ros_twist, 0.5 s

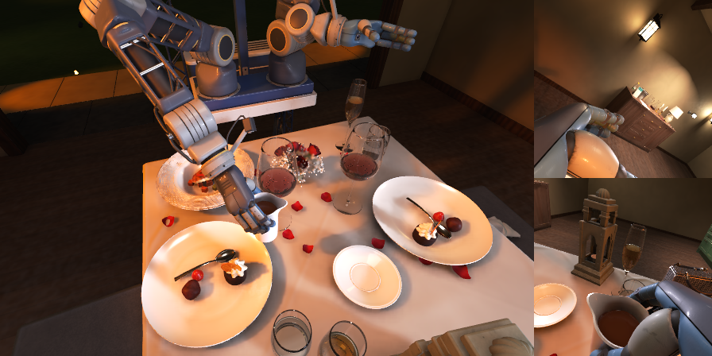R 832 -157 188, 9 57 -82, 99 -16 0, 49, tips 13 8 105, 18 68 105, 3 70 105, -11 67 102. L 658 183 418, 99 10 5, 10 -99 12, 81, tips 13 10 103, 18 -89 104, 3 -89 105, -11 -90 102. Camera 1145 -251 604, -68 21 -70, 31 95 -2

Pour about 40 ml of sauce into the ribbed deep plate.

right_twist: {linear: {x: -0.200, y: -0.121, z: -0.003}, angular: {x: -0.01, y: -0.01, z: -0.11}}
right_gripper: {position: 0.034}
right_thumb: {thumb_x: 0.000, thumb_y: 0.000, thumb_z: 0.000}
right_index: {index_x: 0.000, index_y: 0.000, index_z: 0.000}
right_middle: {middle_x: 0.000, middle_y: 0.000, middle_z: 0.000}
right_ring: {ring_x: 0.000, ring_y: 0.000, ring_z: 0.000}
left_twist: {linear: {x: 0.000, y: 0.000, z: 0.000}, angular: {x: 0.00, y: 0.00, z: 0.00}}
left_gripper: {position: 0.081}
left_thumb: {thumb_x: 0.000, thumb_y: 0.000, thumb_z: 0.000}
left_index: {index_x: 0.000, index_y: 0.000, index_z: 0.000}
left_middle: {middle_x: 0.000, middle_y: 0.000, middle_z: 0.000}
left_ring: {ring_x: 0.000, ring_y: 0.000, ring_z: 0.000}
